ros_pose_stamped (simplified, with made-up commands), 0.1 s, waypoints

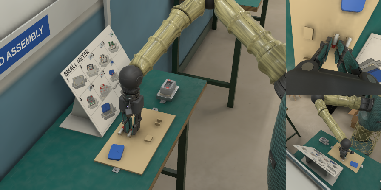R 634 -345 834, 0 0 -100, 91 -41 0, 21. Camera 613 988 1936, -1 -81 -58, -100 3 -1
pose: {position: {x: 0.6335, y: -0.3450, z: 0.8341}, orientation: {x: 0.840, y: 0.542, z: 0.002, w: 0.001}}
gripper: {position: 0.0206}

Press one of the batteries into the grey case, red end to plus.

pose: {position: {x: 0.6339, y: -0.3450, z: 0.8330}, orientation: {x: 0.838, y: 0.545, z: 0.002, w: 0.002}}
